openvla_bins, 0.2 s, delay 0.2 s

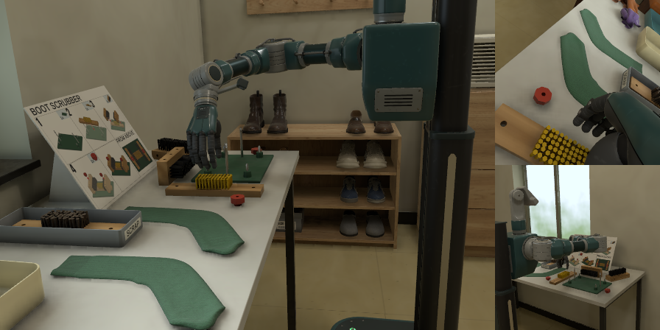R -84 -17 1244, 16 93 32, -18 35 -92, 60, tips 15 10 125, 21 84 126, 4 84 126, -13 85 121, -28 87 109. Base. Camera 1176, -5 -96 -27

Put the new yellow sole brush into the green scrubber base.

126 143 132 128 128 128 160 128 128 128 128 128 128 128 128 128 128 128 128 128 128 128 128 128 128
